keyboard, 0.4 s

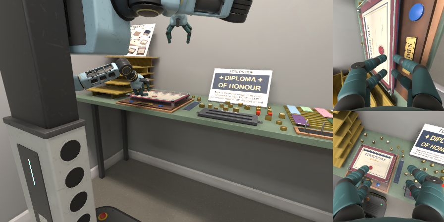R 63 -104 964, 9 79 61, 99 1 -15, 79, tips 18 -48 131, 19 48 131, -19 48 131, -19 -47 131. L -123 181 999, 36 65 67, -30 76 -57, 11, tips 18 16 130, 19 -11 130, -19 -11 129, -19 14 130. Base. Camera 1074, 0 29 96, 100 -2 0

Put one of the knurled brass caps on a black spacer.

L> a1 r3 s2 z15 thumb 0 2 0 index 0 -3 0 middle 0 -2 0 ring 0 3 0
